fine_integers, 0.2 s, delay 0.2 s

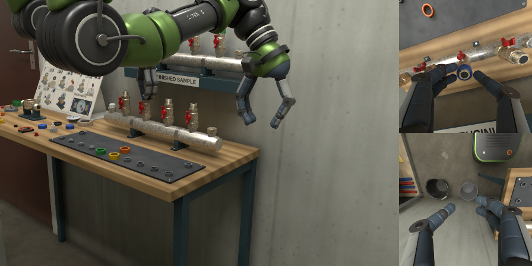R 378 -335 195, 0 0 -100, -8 100 0, 37, tips 0 -28 146, 12 27 147, -12 27 147. L 578 206 150, 0 0 -100, 36 93 0, 29, tips 0 23 145, 12 -23 146, -12 -23 146. Base. Camera -298 -688 375, 77 58 -28, 61 -79 3
37841,-33450,19527,1307,-31350,-57,3710,0,-2764,14558,1151,2656,14665,-1151,2656,14665,57797,20620,14991,-5798,-30873,-19,2927,0,2335,14461,1151,-2295,14635,-1152,-2308,14629,0,0,0

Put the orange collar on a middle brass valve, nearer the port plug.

37843,-33450,19525,1306,-31354,-65,3711,0,-2792,14563,1152,2622,14698,-1151,2622,14698,57370,20572,16919,-5798,-30874,-20,3351,0,2584,14563,1152,-2495,14635,-1151,-2508,14629,-16,13,2
